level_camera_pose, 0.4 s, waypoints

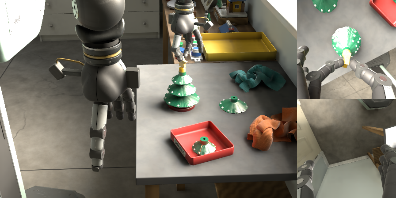R -77 405 574, 0 100 0, 19 0 98, 126, tips 0 -75 145, 23 74 147, 0 74 147, -23 74 147. L 101 533 1191, -1 100 -1, -59 -1 -81, 9, tips 0 15 143, 23 -79 144, 0 -12 145, -23 -85 143. Camera 1461, -1 50 86, 100 2 0
R481601393500600500519500598126t500500500i500500500m500500500r500500500 L525633548499600499441499419009t500500500i500500500m500500500r500500500

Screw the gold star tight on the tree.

L525631548499600499523500403017t500504501i500486492m500495501r500490494
